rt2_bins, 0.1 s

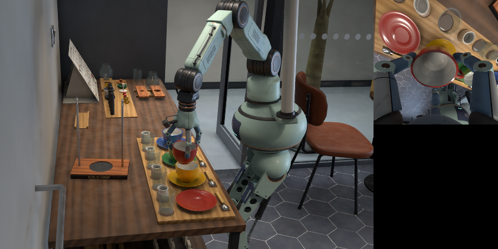R 356 457 163, 0 -1 -100, 11 -99 1, 79, tips 0 -50 147, 40 22 146, -40 22 147. Base. Camera 499 1905 834, -9 -92 -37, -100 8 5

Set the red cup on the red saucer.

0 122 146 125 128 129 122 140 128 128 128 128 128 128 128 128 128 128 128 128
